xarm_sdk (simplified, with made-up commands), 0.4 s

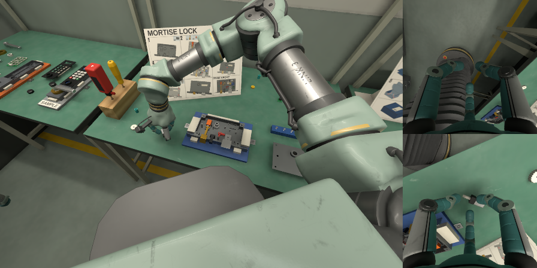R 476 15 39, 4 7 -100, 99 11 5, 33, tips 0 -28 147, 20 11 147, -20 12 147. L 301 427 169, 0 0 -100, 94 33 0, 41, tips 0 21 147, 18 -11 147, -37 -22 146. Base. Camera 94 -18 540, 54 -17 -82, -29 -96 0
right.set_servo_cartesian([476.1, 15.5, 39.3, 177.0, -3.8, 96.5])
right.set_gripper_position(200)
right.move_thumb(0.0, -28.0, 146.8)
right.move_index(20.0, 11.4, 146.8)
right.move_middle(-19.9, 11.6, 146.6)
left.set_servo_cartesian([300.7, 427.2, 169.4, -179.8, 0.0, 109.3])
left.set_gripper_position(243)
left.move_thumb(0.0, 20.6, 146.6)
left.move_index(18.4, -10.8, 146.9)
left.move_middle(-37.0, -21.9, 146.4)
base.move(0.0, 0.0, 0.0)

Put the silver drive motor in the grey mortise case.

right.set_servo_cartesian([475.7, 15.9, 20.3, 177.1, -3.8, 99.7])
right.set_gripper_position(198)
right.move_thumb(0.0, -27.7, 146.8)
right.move_index(20.1, 11.0, 146.9)
right.move_middle(-20.1, 11.9, 146.6)
left.set_servo_cartesian([300.8, 427.2, 169.4, -179.8, -0.1, 109.3])
left.set_gripper_position(242)
left.move_thumb(0.0, 20.5, 146.6)
left.move_index(19.1, -10.8, 147.2)
left.move_middle(-37.1, -22.0, 146.3)
